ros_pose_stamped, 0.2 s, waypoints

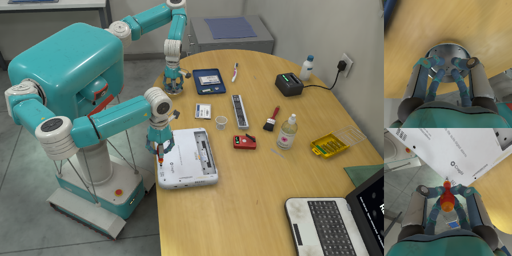R 534 -164 877, 1 -1 -100, 57 -82 2, 17, tips 0 -16 122, 14 0 122, 0 14 122, -16 0 122. L 332 292 775, 0 0 -100, 58 -82 0, 22, tips 0 17 123, 18 0 123, 0 -18 123, -18 0 123. Base. Camera 921 -764 1674, -30 65 -69, 90 44 3
right_pose: {position: {x: 0.5340, y: -0.1644, z: 0.8774}, orientation: {x: 0.953, y: 0.302, z: 0.002, w: 0.008}}
right_gripper: {position: 0.0166}
right_thumb: {thumb_x: 0.0000, thumb_y: -0.0158, thumb_z: 0.1216}
right_index: {index_x: 0.0139, index_y: 0.0000, index_z: 0.1220}
right_middle: {middle_x: 0.0000, middle_y: 0.0143, middle_z: 0.1219}
right_ring: {ring_x: -0.0163, ring_y: 0.0000, ring_z: 0.1220}
left_pose: {position: {x: 0.3322, y: 0.2924, z: 0.7749}, orientation: {x: -0.953, y: -0.302, z: 0.002, w: 0.001}}
left_gripper: {position: 0.0217}
left_thumb: {thumb_x: 0.0000, thumb_y: 0.0175, thumb_z: 0.1232}
left_index: {index_x: 0.0176, index_y: 0.0000, index_z: 0.1232}
left_middle: {middle_x: 0.0000, middle_y: -0.0177, middle_z: 0.1231}
left_ring: {ring_x: -0.0175, ring_y: 0.0000, ring_z: 0.1233}
base: {forward: 0.0000, left: 0.0000, turn_left: 0.000}

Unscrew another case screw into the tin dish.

right_pose: {position: {x: 0.5338, y: -0.1644, z: 0.8740}, orientation: {x: 0.843, y: 0.538, z: 0.004, w: 0.007}}
right_gripper: {position: 0.0019}
right_thumb: {thumb_x: 0.0000, thumb_y: 0.0141, thumb_z: 0.0977}
right_index: {index_x: -0.0250, index_y: 0.0070, index_z: 0.0861}
right_middle: {middle_x: 0.0050, middle_y: -0.0252, middle_z: 0.0859}
right_ring: {ring_x: 0.0237, ring_y: 0.0070, ring_z: 0.0871}
left_pose: {position: {x: 0.3321, y: 0.2923, z: 0.7752}, orientation: {x: -0.953, y: -0.302, z: 0.001, w: 0.001}}
left_gripper: {position: 0.0218}
left_thumb: {thumb_x: 0.0000, thumb_y: 0.0176, thumb_z: 0.1232}
left_index: {index_x: 0.0181, index_y: 0.0000, index_z: 0.1236}
left_middle: {middle_x: 0.0000, middle_y: -0.0178, middle_z: 0.1230}
left_ring: {ring_x: -0.0179, ring_y: 0.0000, ring_z: 0.1235}
base: {forward: 0.0000, left: 0.0000, turn_left: -0.001}
